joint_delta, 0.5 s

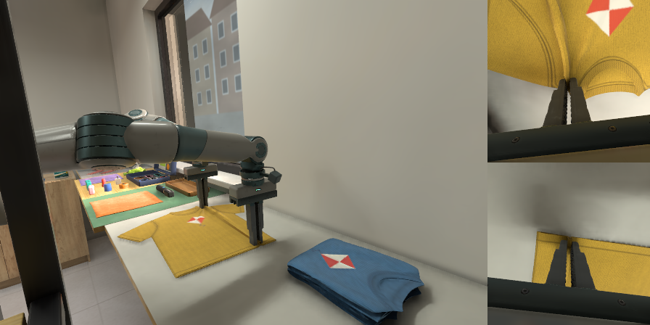R joints 98 38 -111 57 -76 80 -82, 757 -415 15, 0 0 -100, -99 -15 0, 8. L joints 103 1 -118 65 -66 71 -26, 702 -32 15, 0 0 -100, -99 -15 0, 7. Torso joints 637. Base. Camera 478 -1025 353, 38 91 -17, 92 -39 -6

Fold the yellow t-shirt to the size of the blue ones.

R532517508532494507521495 L538506506528492506520495 B500500500
